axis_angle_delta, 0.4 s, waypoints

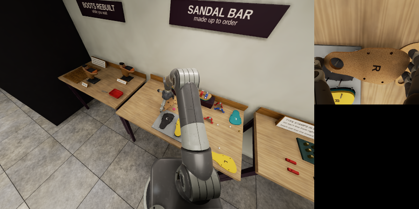R 711 52 905, 1 0 -100, 86 -52 1, 152, tips 0 -110 164, 30 103 170, 0 108 166, -30 102 169. Base. Camera 17 156 1701, 65 -1 -76, -1 -100 0

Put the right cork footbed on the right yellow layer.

position: -8.7 -4.5 0.1; rotation: 0.03 0.19 0.98 2.0; thumb: 0.0 0.5 0.3; index: 0.0 0.0 -0.1; middle: 0.0 -0.8 0.4
base: 0.0 0.0 0.0
